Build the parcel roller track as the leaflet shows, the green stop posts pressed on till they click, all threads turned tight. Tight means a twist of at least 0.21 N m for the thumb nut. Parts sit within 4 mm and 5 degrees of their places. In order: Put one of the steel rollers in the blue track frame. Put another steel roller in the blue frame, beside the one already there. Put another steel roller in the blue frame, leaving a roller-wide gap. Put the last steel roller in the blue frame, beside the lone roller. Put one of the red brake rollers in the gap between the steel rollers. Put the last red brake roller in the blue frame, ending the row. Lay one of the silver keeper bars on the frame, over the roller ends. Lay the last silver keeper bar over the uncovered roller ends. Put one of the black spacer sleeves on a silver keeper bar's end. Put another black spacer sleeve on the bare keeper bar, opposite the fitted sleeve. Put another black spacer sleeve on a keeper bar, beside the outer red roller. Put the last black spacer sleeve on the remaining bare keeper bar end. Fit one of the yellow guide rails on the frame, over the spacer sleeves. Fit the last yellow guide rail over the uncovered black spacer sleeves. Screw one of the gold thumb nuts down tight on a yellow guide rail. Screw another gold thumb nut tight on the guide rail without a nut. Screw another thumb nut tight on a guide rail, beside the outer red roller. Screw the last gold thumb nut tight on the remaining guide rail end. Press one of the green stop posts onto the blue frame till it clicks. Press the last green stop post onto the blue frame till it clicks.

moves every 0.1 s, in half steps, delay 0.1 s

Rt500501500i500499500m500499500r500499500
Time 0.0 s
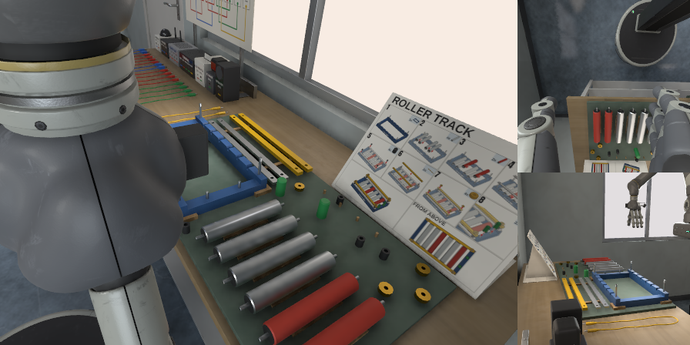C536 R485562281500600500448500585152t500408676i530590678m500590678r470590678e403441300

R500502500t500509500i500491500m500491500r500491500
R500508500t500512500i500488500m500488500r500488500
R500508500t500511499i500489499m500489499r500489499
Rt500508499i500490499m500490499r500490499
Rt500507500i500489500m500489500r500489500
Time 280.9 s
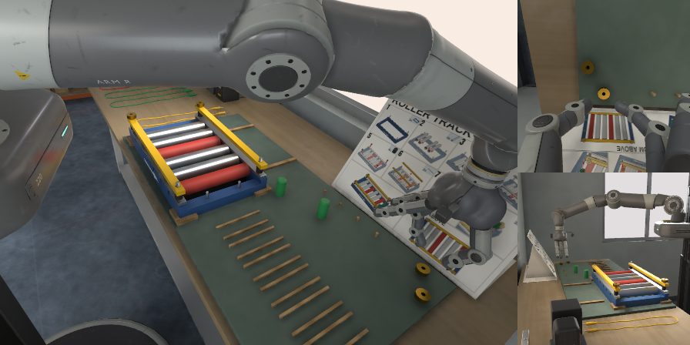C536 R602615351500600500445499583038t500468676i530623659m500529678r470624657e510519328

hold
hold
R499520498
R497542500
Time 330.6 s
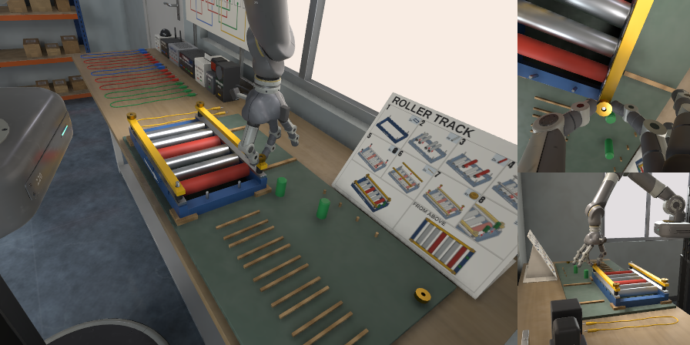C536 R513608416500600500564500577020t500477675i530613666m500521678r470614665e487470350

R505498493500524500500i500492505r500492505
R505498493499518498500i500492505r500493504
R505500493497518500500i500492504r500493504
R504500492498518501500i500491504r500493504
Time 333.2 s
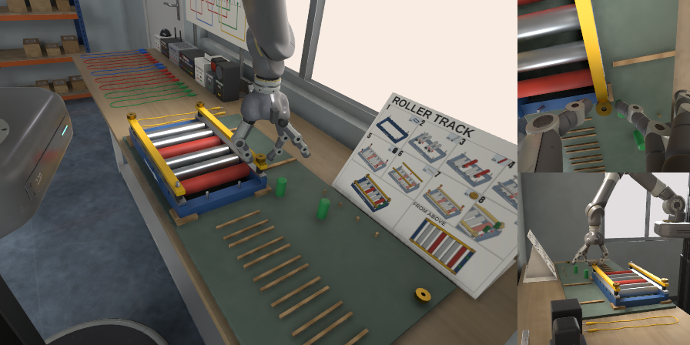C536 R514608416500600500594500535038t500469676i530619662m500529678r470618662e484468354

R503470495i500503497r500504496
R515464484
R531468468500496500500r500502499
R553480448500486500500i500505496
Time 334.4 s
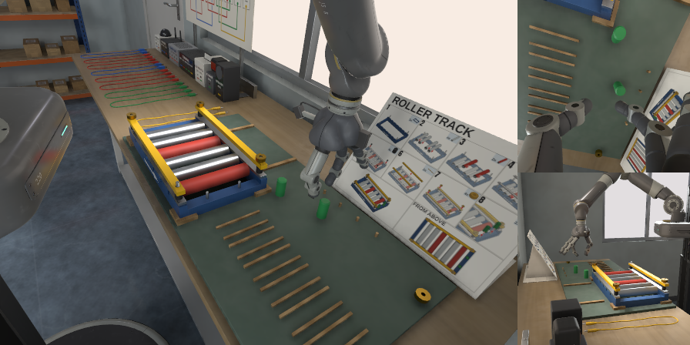C536 R550603380499600501567500574038t500469676i530625657m500530678r470625657e493472327

R582510420499464498500
R582510420499464498500
R582510420499464498500e523550459
R582512420499464498500
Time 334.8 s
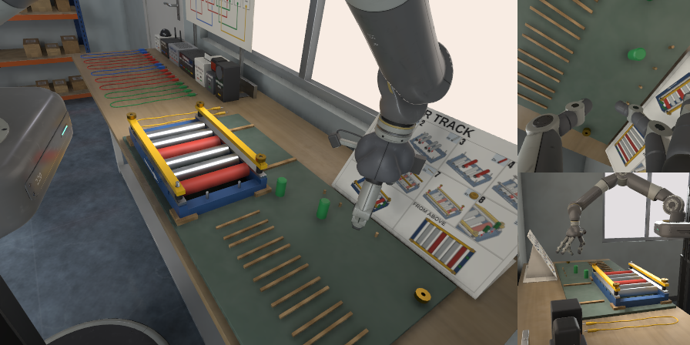C536 R568606362500600500544500590038t500469676i530625657m500530678r470625657e498481318

R582512420499466498500
R581512423500466500500
R577516427500470500500
R565522434500480497500
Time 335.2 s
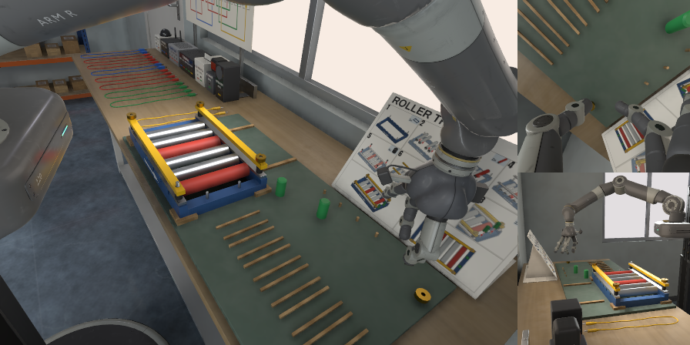C536 R586608345499600500519500598038t500469676i530625657m500530678r470625657e503495312

R549524450500488497500
R528526474
R512526492
R503514500
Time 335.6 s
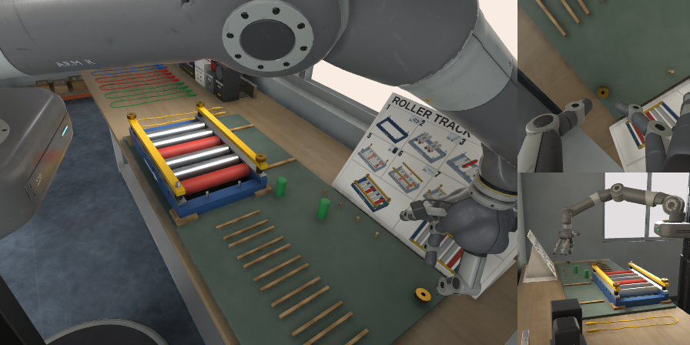C536 R595614336499600501511499599038t500469676i530625657m500530678r470625657e507507311

hold
R498500501499500498500
hold
R500500500
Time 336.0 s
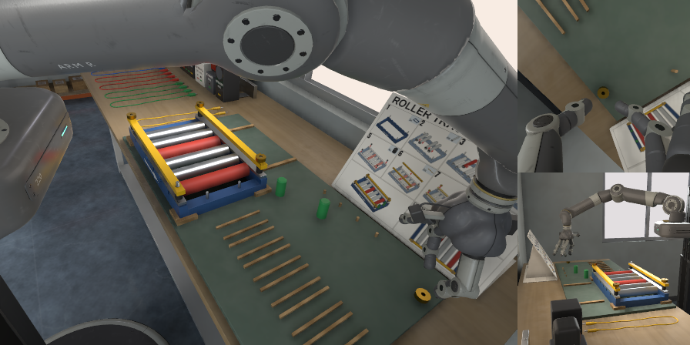C536 R595615336500600500511500599038t500469676i530625657m500530678r470625657e507508311

R500504500
R497522500
R497542500
R498548501
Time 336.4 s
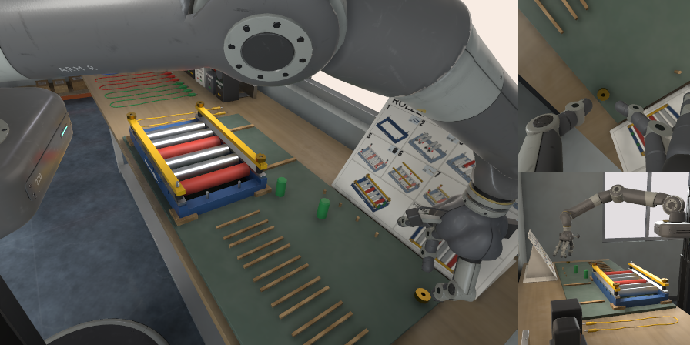C536 R595619336500600500511500599038t500469676i530625657m500530678r470625657e508509312

R500544500
R499534498
R500524500
R500512500
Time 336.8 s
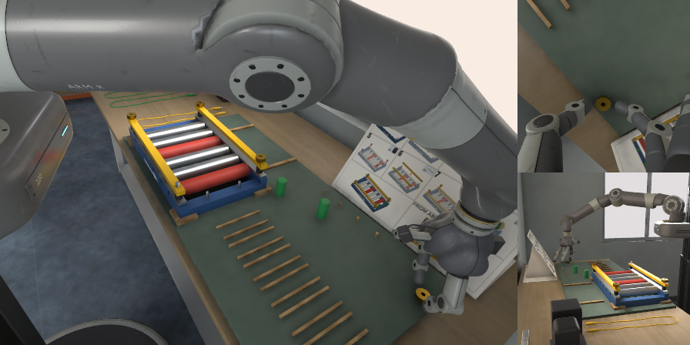C536 R595627336500600500511500599038t500469676i530625657m500530678r470625657e509515312

hold
hold
hold
R502500499t500505500m500494500
R502502499
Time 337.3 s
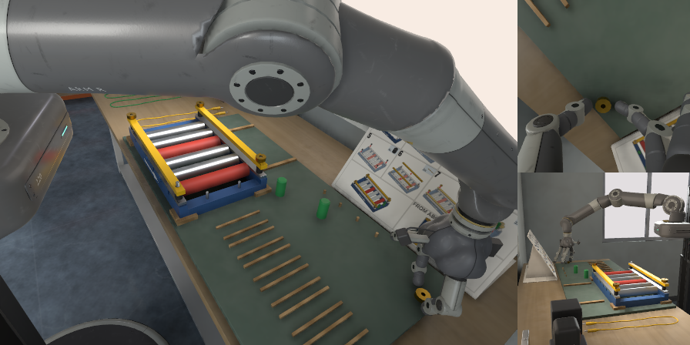C536 R595628336500600500511500599038t500469676i530625657m500530678r470625657e509516312

Rt500505500m500494500
Rt500505500m500494500
Rt500505500m500494500
Rt500505500m500494500
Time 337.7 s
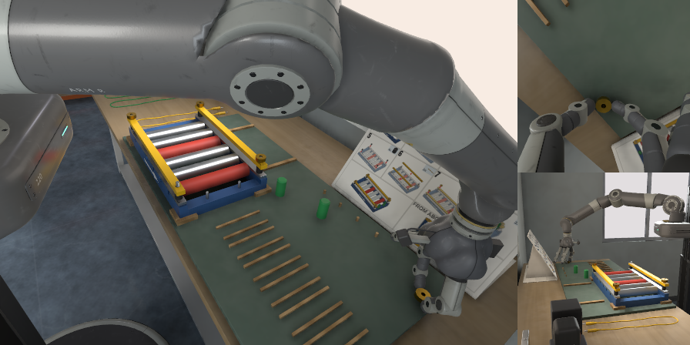C536 R595629335500600500511500599025t500474676i530625657m500523678r470625657e509516312

R500500500t500503499i500499501m500495498
Rt500507497i500496503m500487495r500497503
Rt500512495i500493506m500480491r500493506
Rt500513495i500493506m500479491r500491507
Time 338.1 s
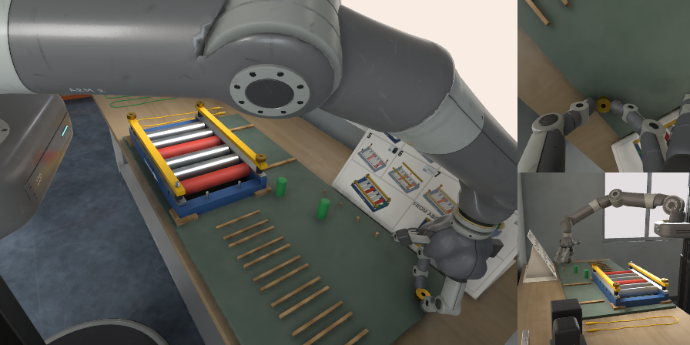C536 R595629335500600500511500599022t500475676i530624657m500521679r470625657e509516313

Rt500514495i500492506r500490508
R500496500i500492506r500493505
R498484501i500492506r500497502
R493470504i500492505r500498501e494474487
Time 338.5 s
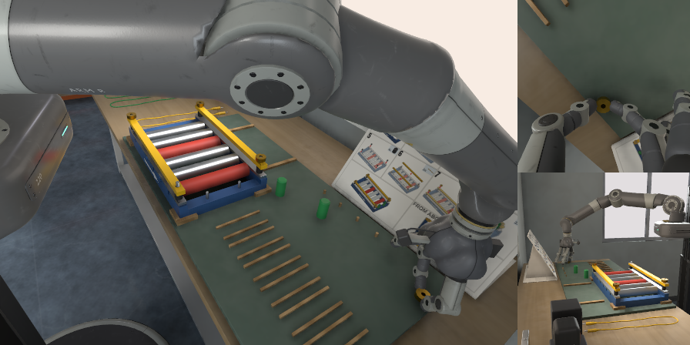C536 R595628335500600500511500599020t500476676i530614666m500520678r470611668e509516313

R471462512500496500500i500492505r500497502
R443462519500490500500r500496503
R418466530500476500500i500494503r500495503
R400472537501460502500r500499501
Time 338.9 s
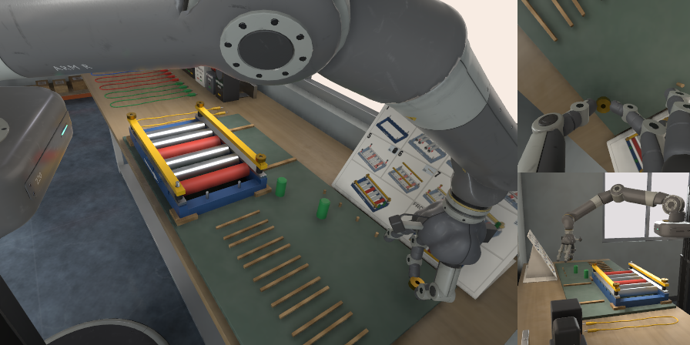C536 R589621338500600500507500600020t500476676i530605672m500520678r470607671e506505308

R393476538500446503500i500495502r500501499
R390478541500438503500i500495502r500500499e466434479
R389480542501436502500e466442482
R389480542501436502500i500496502r500496502e467446489
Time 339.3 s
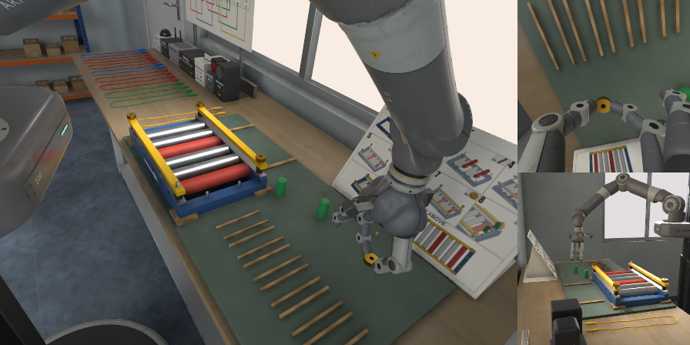C536 R566616347500600500469500595020t500476676i530598675m500520678r470605672e499488303

R389480542500436503500r500493503e469450495
R389480542500438503500e472454498
R390480544500438503500r500495503e473456502
R392480542500436500500r500496502e472460508
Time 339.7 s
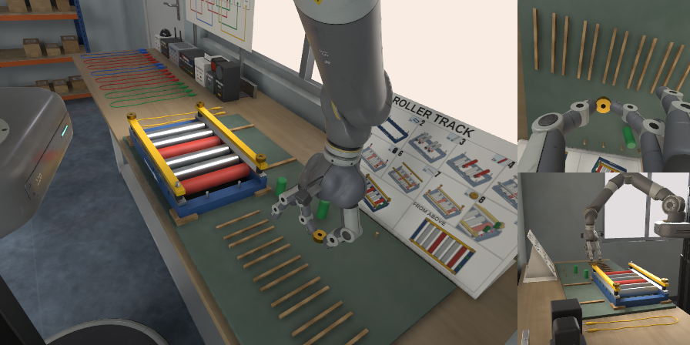C536 R541611356500600500428500569020t500476676i530595676m500520678r470598675e492475302

R389480542501436502500e472462511
R389480542500436503500e475466514
R390480541500436503500e477468517
R389480542500438503500e479470518
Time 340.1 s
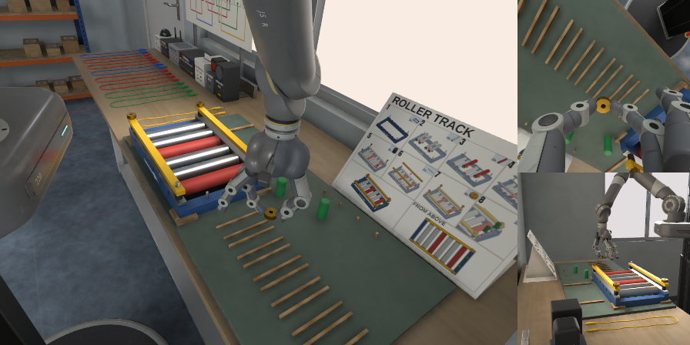C536 R516607365501600500404501527020t500476676i530594677m500520678r470594677e485466305

R390480544501438502500e480474522
R389482542501438502500e482476526
R390482541498440501500e485480531
R393482541498444501500e487482534
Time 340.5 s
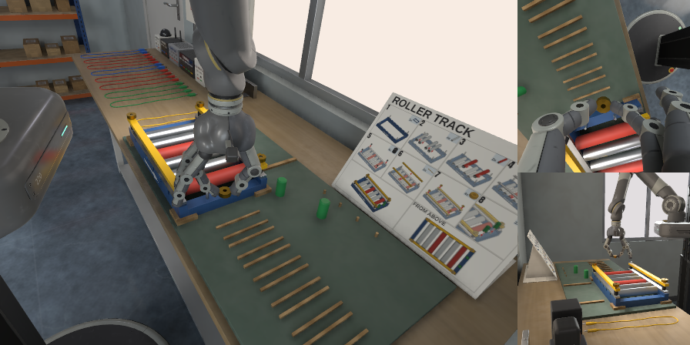C536 R491603375501600500402501478020t500476676i530594677m500520678r470594677e480459310

R405488536501460502500
R420494529501480502500
R447504518500492503500
R475514511
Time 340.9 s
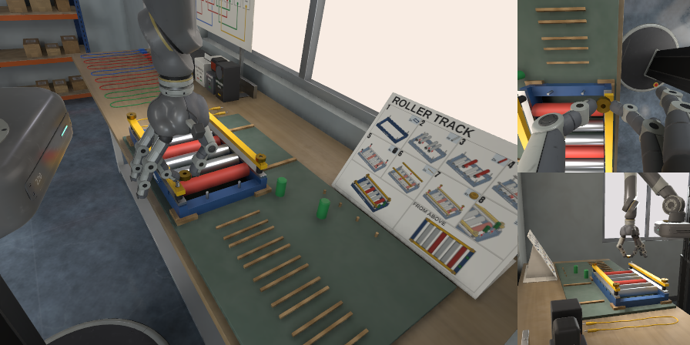C536 R472600382501600500413501450020t500476676i530594677m500520678r470594677e477455319

R491512505
hold
hold
hold
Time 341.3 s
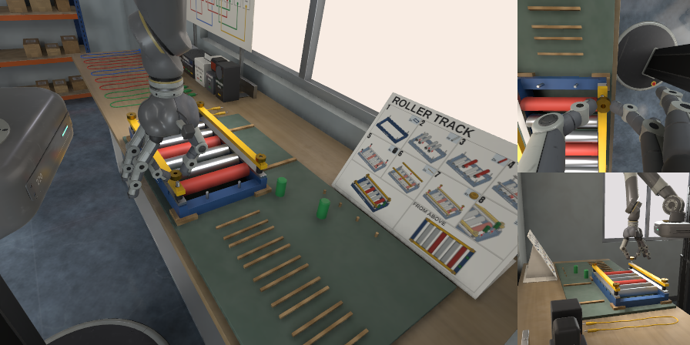C536 R467602384500600500414500449020t500476676i530594677m500520678r470594677e479456322

hold
hold
R502502499
R503504500
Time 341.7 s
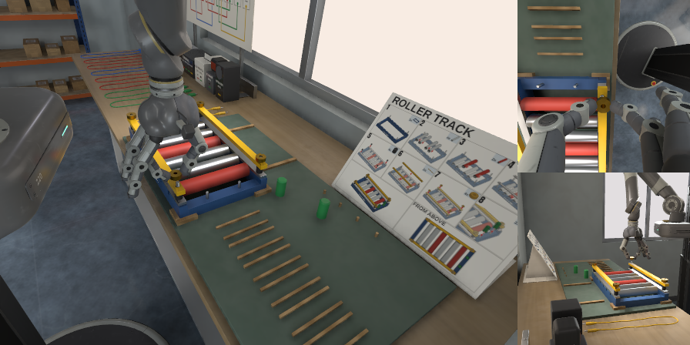C536 R467602384500600500414500449020t500476676i530594677m500520678r470594677e479457322

R504504502
R504504502
R503504503
R501508502
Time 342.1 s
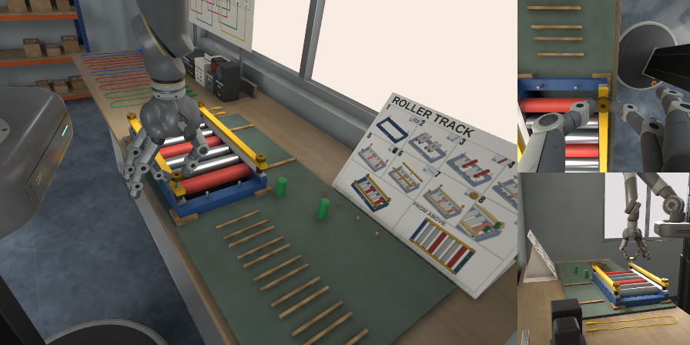C536 R467603384500600500414500449020t500476676i530594677m500520678r470594677e480457323

R500510500
R499510498
R500510500
R500512500
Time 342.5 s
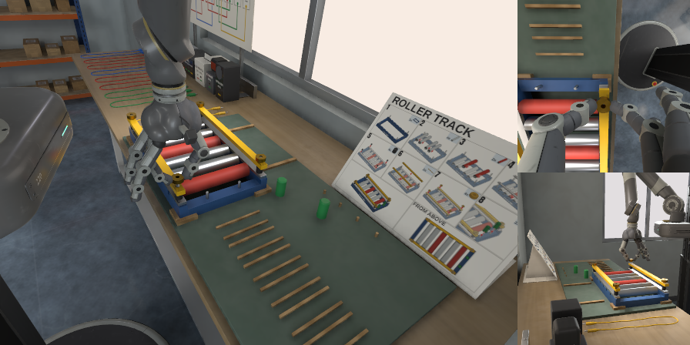C536 R467605384500600500414500449020t500476676i530594677m500520678r470594677e481459324

R500508500
R500498500
hold
hold
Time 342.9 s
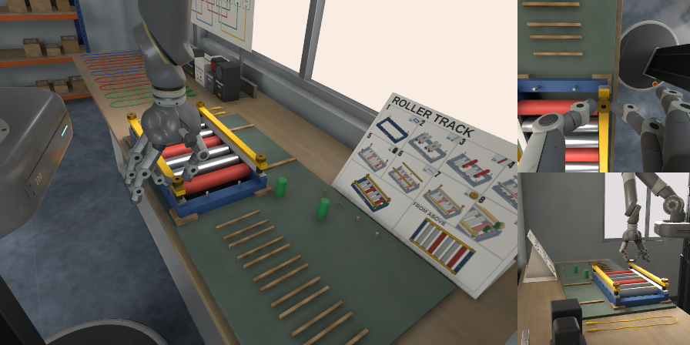C536 R467606384500600500414500449020t500477675i530594677m500520678r470594677e482459325

hold
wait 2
R502500499500520500500
R502500499500542500500
R502500499500566500500
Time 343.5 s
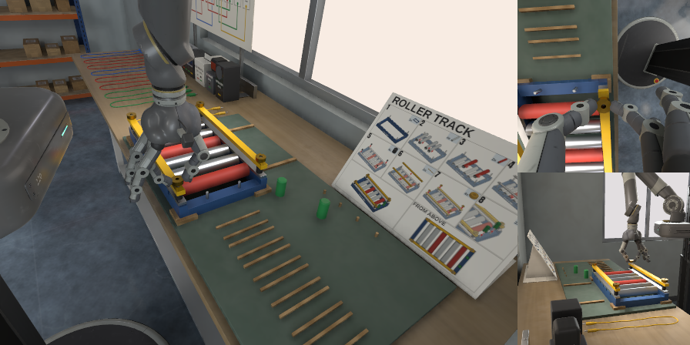C536 R467606384500600500411500454020t500477675i530594677m500520678r470594677e481459325

R502500499500586500500
R502500499500596500500e492494506
R502500499500598500500
R502500499500596500500
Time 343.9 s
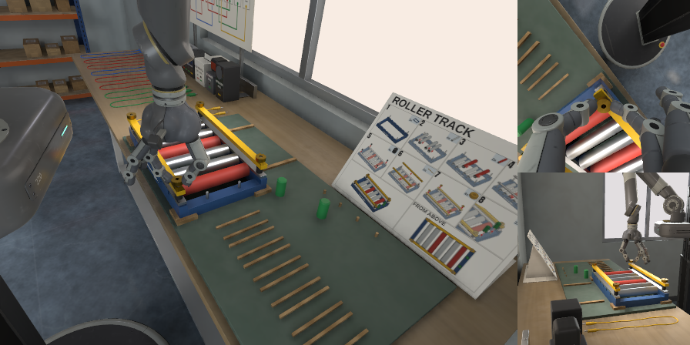C536 R467606384500600500401500513020t500477675i530594677m500520678r470594677e480457327

R502500499500596500500
R502500499500596500500e491492511
R502500499500596500500
R502500499500596500500
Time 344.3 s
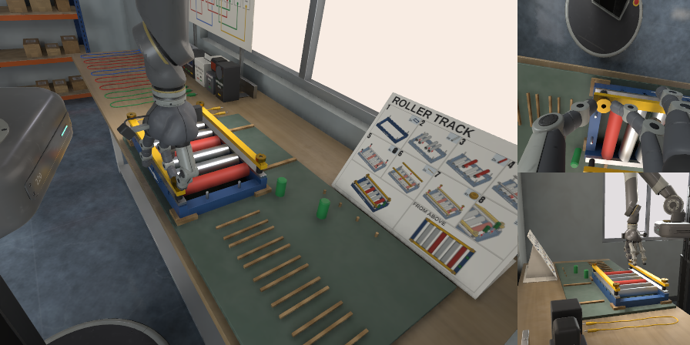C536 R468606384500600500443500582020t500477675i530594677m500521678r470594677e477455329

R499500498500596500500
R500500497500598500500e485490513
R500500497500600500500
R500500500500600500500
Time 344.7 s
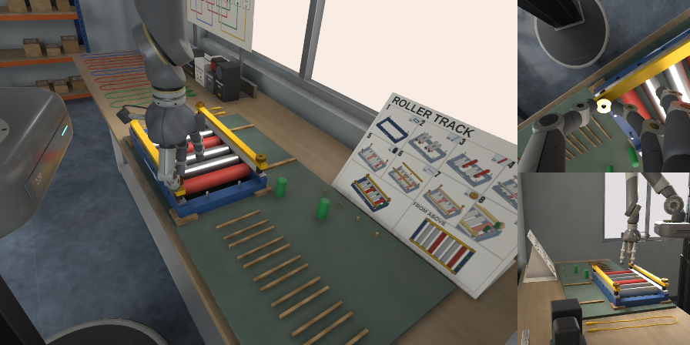C536 R468606384500600500515500599020t500477675i530594677m500521678r470594677e473453333

R499500498500600500500
R499500498500600500500
R500500500500600500500e483490517
R500500500500600500500
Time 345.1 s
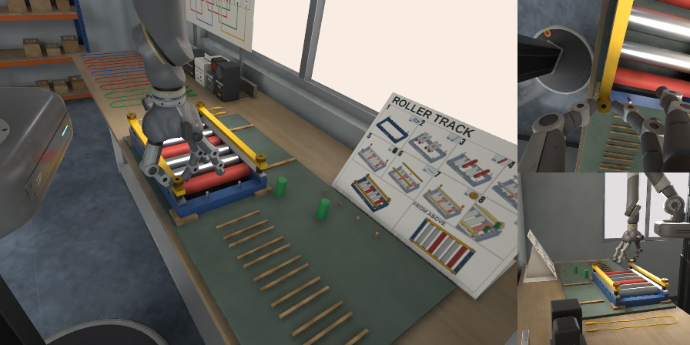C536 R467606384500600500580500560020t500477675i530594677m500521678r470594677e469450338

R500498500500600500500
R500498500500600500500
R500500500500602500500
R500500500502600499500e477492519
